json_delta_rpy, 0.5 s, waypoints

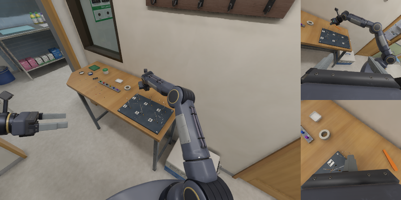R 799 -177 943, 56 -1 -83, -1 -100 0, 0. L 405 230 1181, 20 -87 -45, -80 -41 44, 110. Camera 53 -21 1558, 69 -19 -70, -26 -97 0

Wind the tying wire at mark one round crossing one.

{"right": {"position": {"x": 38.8, "y": 55.3, "z": -1.5}, "rotation": {"roll": -0.1, "pitch": -7.2, "yaw": 6.4}}, "left": {"position": {"x": -0.2, "y": 0.1, "z": 0.0}, "rotation": {"roll": 0.0, "pitch": -0.1, "yaw": 0.0}}}
